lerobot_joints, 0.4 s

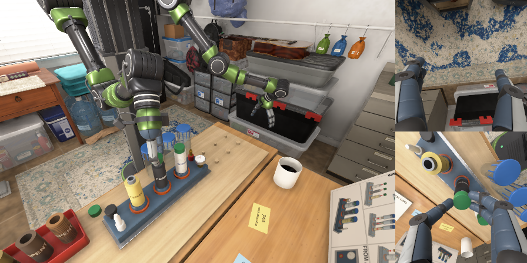R joints -12 27 99 -22 -91 -151, 641 -144 1031, 0 0 -100, -91 41 0, 26, tips 0 -22 145, 12 21 146, -12 22 146. L joints 41 34 46 -26 -110 -43, 442 593 790, 0 0 -100, -100 0 0, 126, tips 0 75 145, 12 -74 147, -12 -74 147. Torso joints 658. Base. Camera 1014 -248 1383, -68 44 -59, 55 84 -1
{"right_j1.pos": -12.0, "right_j2.pos": 26.8, "right_j3.pos": 98.6, "right_j4.pos": -22.4, "right_j5.pos": -91.0, "right_j6.pos": -151.1, "right_grip.pos": 21, "right_thumb_x.pos": 0.0, "right_thumb_y.pos": -21.8, "right_thumb_z.pos": 144.8, "right_index_x.pos": 11.5, "right_index_y.pos": 21.5, "right_index_z.pos": 146.5, "right_middle_x.pos": -11.5, "right_middle_y.pos": 21.7, "right_middle_z.pos": 146.2, "left_j1.pos": 40.8, "left_j2.pos": 33.5, "left_j3.pos": 46.1, "left_j4.pos": -26.5, "left_j5.pos": -109.9, "left_j6.pos": -43.1, "left_grip.pos": 100, "left_thumb_x.pos": 0.0, "left_thumb_y.pos": 75.2, "left_thumb_z.pos": 145.4, "left_index_x.pos": 11.5, "left_index_y.pos": -74.1, "left_index_z.pos": 146.5, "left_middle_x.pos": -11.5, "left_middle_y.pos": -74.1, "left_middle_z.pos": 146.5, "t1.pos": 657.8, "forward.pos": 0.0, "left.pos": 0.0, "turn_left.pos": 0.0}

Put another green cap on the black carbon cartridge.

{"right_j1.pos": -12.0, "right_j2.pos": 26.2, "right_j3.pos": 98.1, "right_j4.pos": -22.5, "right_j5.pos": -90.0, "right_j6.pos": -150.7, "right_grip.pos": 9, "right_thumb_x.pos": 0.0, "right_thumb_y.pos": -14.9, "right_thumb_z.pos": 142.7, "right_index_x.pos": 11.5, "right_index_y.pos": 15.4, "right_index_z.pos": 145.0, "right_middle_x.pos": -11.5, "right_middle_y.pos": 15.4, "right_middle_z.pos": 144.5, "left_j1.pos": 40.8, "left_j2.pos": 33.5, "left_j3.pos": 46.1, "left_j4.pos": -26.5, "left_j5.pos": -109.9, "left_j6.pos": -43.1, "left_grip.pos": 100, "left_thumb_x.pos": 0.0, "left_thumb_y.pos": 75.2, "left_thumb_z.pos": 145.4, "left_index_x.pos": 11.5, "left_index_y.pos": -74.1, "left_index_z.pos": 146.5, "left_middle_x.pos": -11.5, "left_middle_y.pos": -74.1, "left_middle_z.pos": 146.5, "t1.pos": 657.8, "forward.pos": 0.0, "left.pos": 0.0, "turn_left.pos": 0.0}
